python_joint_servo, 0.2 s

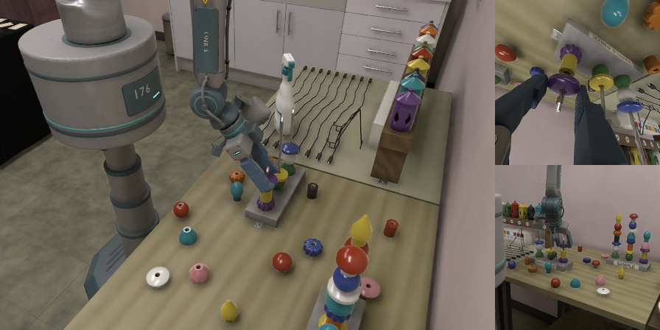R joints 11 62 122 -31 -39 3, 550 -17 131, 53 22 -82, -30 95 7, 49. Torso joints 412. Base. Camera 829 -688 731, -36 69 -62, 89 46 0
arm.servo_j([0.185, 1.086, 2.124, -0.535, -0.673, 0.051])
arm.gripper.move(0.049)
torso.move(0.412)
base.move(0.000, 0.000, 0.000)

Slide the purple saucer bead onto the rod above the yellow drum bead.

arm.servo_j([0.182, 1.123, 2.105, -0.511, -0.690, 0.024])
arm.gripper.move(0.065)
